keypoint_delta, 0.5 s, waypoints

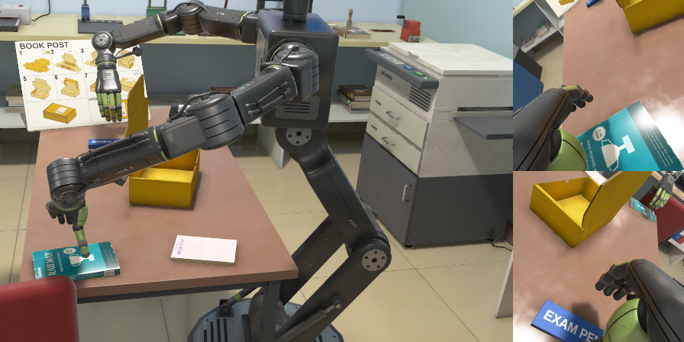R -390 650 1842, 10 99 1, 23 -1 -97, 68, tips 15 5 125, 21 88 125, 4 89 125, -12 89 121, -27 91 109. L -326 692 1147, 8 100 5, 40 2 -92, 96, tips 15 26 115, 21 -119 116, 4 -120 117, -13 -121 113, -28 -116 93. Base. Camera 762, 3 40 91, 100 -8 0

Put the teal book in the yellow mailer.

R495503499500500504502500495t500500500i500500500m499500500r500500500l500500500 L495503499502499501502500501t500500500m500500500r500500500l500500500 B501500500
